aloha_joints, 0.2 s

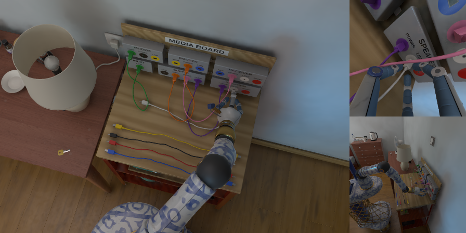R joints 39 59 11 99 -30 -42 63, 688 -264 843, 91 -12 -41, 9 -89 46, 25, tips 0 -20 146, 17 10 147, -18 10 146. Torso joints 524. Base. Camera 92 -105 2248, 33 4 -94, 12 -99 0
[0.674, 1.027, 0.184, 1.727, -0.516, -0.728, 1.105, 0.17, 0.000, -0.020, 0.146, 0.017, 0.010, 0.147, -0.018, 0.010, 0.146, 0.524, 0.000, 0.000, 0.000]

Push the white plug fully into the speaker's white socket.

[0.670, 1.030, 0.183, 1.724, -0.512, -0.728, 1.102, 0.11, 0.000, -0.016, 0.147, 0.014, 0.007, 0.147, -0.014, 0.008, 0.146, 0.524, 0.000, 0.000, 0.000]
